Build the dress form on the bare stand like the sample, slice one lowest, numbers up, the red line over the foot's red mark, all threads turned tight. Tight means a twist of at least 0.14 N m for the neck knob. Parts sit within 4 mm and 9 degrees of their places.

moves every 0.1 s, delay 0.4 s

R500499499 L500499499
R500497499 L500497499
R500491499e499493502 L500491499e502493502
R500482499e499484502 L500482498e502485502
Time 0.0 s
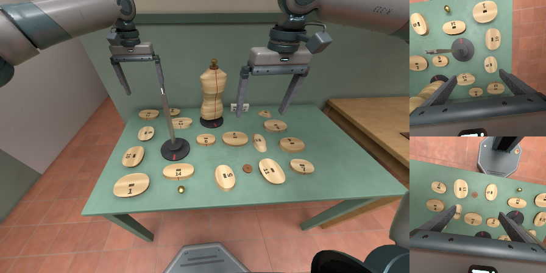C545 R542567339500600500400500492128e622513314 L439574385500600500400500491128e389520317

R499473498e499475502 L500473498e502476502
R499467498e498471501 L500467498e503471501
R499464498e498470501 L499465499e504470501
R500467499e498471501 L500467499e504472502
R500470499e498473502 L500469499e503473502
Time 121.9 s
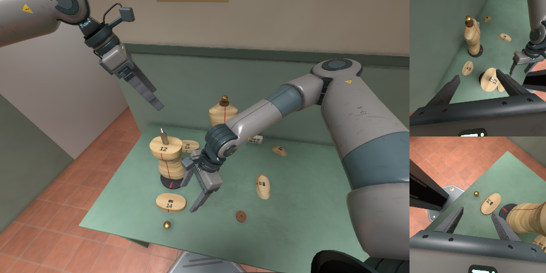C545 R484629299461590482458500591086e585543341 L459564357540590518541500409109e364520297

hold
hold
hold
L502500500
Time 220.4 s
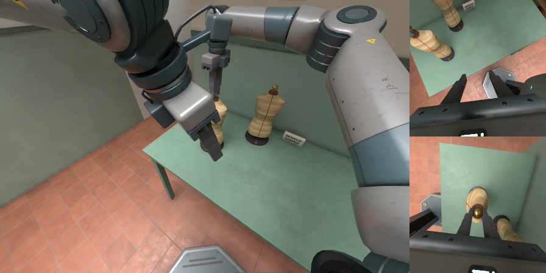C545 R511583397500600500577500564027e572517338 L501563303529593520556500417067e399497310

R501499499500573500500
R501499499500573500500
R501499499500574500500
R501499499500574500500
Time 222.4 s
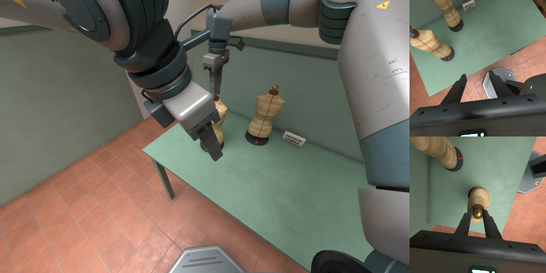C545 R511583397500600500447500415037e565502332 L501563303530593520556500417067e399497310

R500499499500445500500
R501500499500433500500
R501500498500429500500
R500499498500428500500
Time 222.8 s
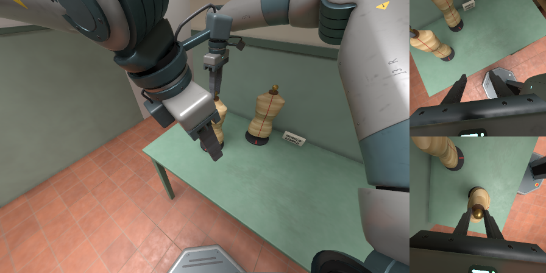C545 R511583397500600500458500409037e566503332 L501563303529593520556500417067e399497310

R500499498500428500500
R500499499500428500500
R500499499500427500500e502514506
R500499499501427500500
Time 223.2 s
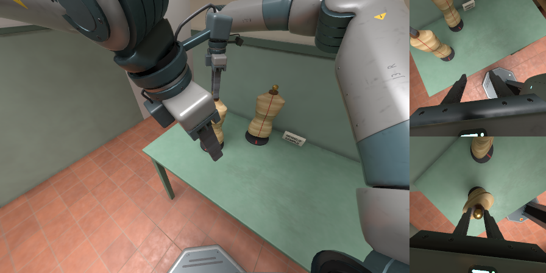C545 R511583397500600500533500406037e569508334 L501563303529593520556500417067e399497309

R500499499501427500500
R500500498500428500500
R500499498500428500500
R500499499500428500500
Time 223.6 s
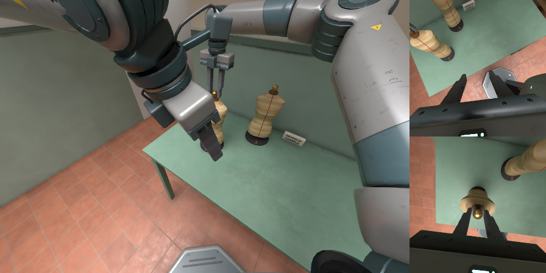C545 R511583397500600500587500451037e570512336 L501563303529593520556500417067e399497309

R500499499500427500500e500511504
R500499499500427500500
R500500498500427500500
R500499498500427500500
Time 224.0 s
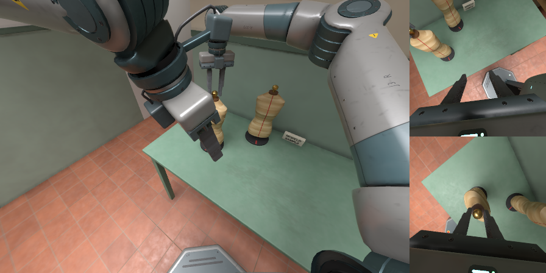C545 R511583397500600500592500540037e572517337 L501563303529593520556500417067e399497310

R500499499500428500500
R500499499500428500500
R500499499500428500500
R500499498500427500500e497508503
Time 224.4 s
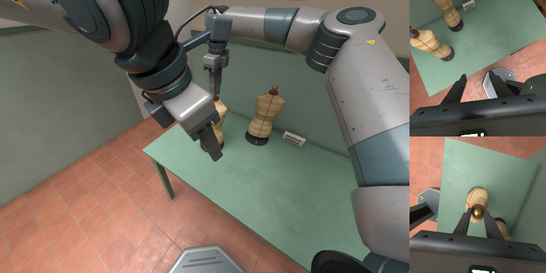C545 R511583397500600500533500594037e573520338 L501563303529593520556500417067e399497310

R501499498500427499500
R500499498500427499500
R500499499500428500500
R500499499500428500500
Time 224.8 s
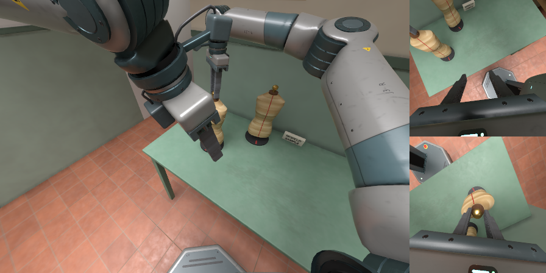C545 R511583397500600500463499593037e574522339 L501563303529593520556500417067e399497310

R500499499500428500500
R500499498500427499500
R500499498500439499500
R500499498500461500500
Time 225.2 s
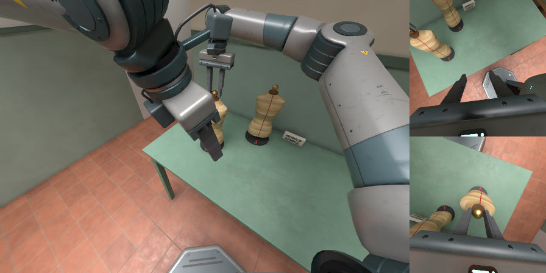C545 R511583397500600500407500536037e574524340 L501563303529593520556500417067e399497310

hold
R500500499500495500500
R500499499500499500463
R500499499
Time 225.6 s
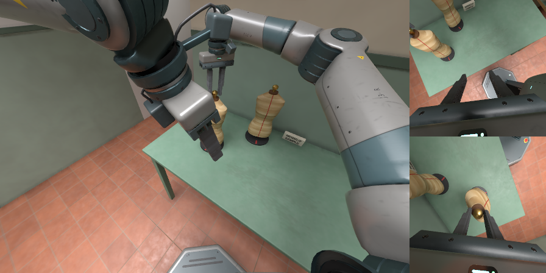C545 R511583397500600500408500461037e574527340 L501563303529593520556500417067e399497309

hold
hold
R500499499500513500500e496497500
R500499499500534500500
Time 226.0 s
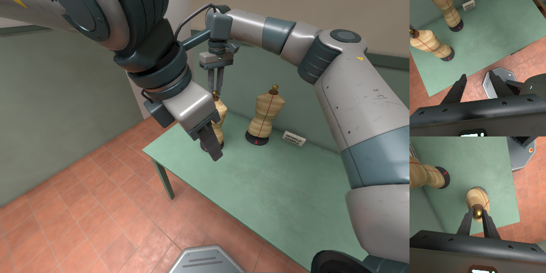C545 R511583397500600500412500453027e574528341 L501563303529593520556500417067e399497309

R500499499500555500500
R500499499500566500500
R500499499500570500500
R500499499500571500500
R500499499500572500500e495492499
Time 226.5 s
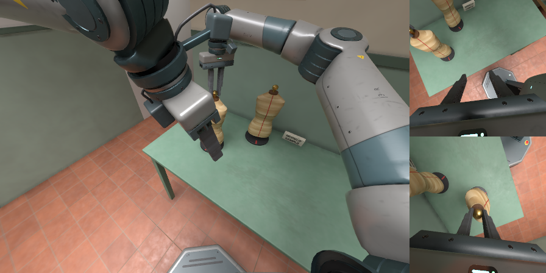C545 R511583397500600500402500480027e574526341 L501563303529593520556500417067e399497310

R500499499500572500500
R500499499500572500500
R501499499500572500500
R501499499500572500500
